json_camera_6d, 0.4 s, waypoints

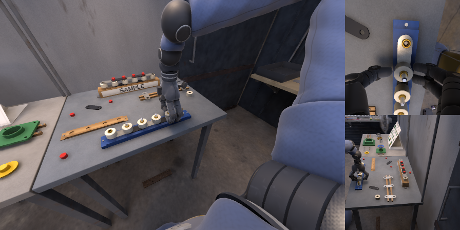R -18 5 544, -4 80 60, 44 55 -71, 44, tips 0 -35 159, 15 32 160, -15 32 160. Base. Camera 384, 0 -77 -64
{"arm": {"position": [-0.018, 0.005, 0.544], "rotation": [0.896, -0.239, 0.373, 0.442, 0.549, -0.709], "gripper": 0.044, "thumb": [0.000, -0.035, 0.159], "index": [0.015, 0.032, 0.160], "middle": [-0.015, 0.032, 0.160]}, "base": [0.000, 0.000, 0.000]}

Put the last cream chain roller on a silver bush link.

{"arm": {"position": [-0.012, -0.035, 0.526], "rotation": [0.883, -0.258, 0.393, 0.469, 0.547, -0.694], "gripper": 0.045, "thumb": [0.000, -0.035, 0.159], "index": [0.015, 0.033, 0.160], "middle": [-0.015, 0.033, 0.160]}, "base": [0.000, 0.000, 0.000]}
